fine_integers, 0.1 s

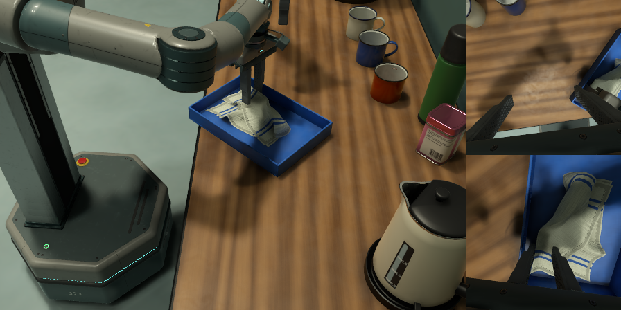R 594 -41 823, 0 0 -100, -63 -77 0, 35. L 665 128 996, 0 0 -100, 0 -100 0, 128. Camera 633 -1077 1624, -6 71 -70, 100 8 0
59393,-4136,82295,-29563,10539,-20,3507,66518,12847,99587,-31412,-23,40,12800

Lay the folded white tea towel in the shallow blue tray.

58754,-4872,82300,-29569,10540,-6,4207,66522,12859,99586,-31413,-25,39,12800
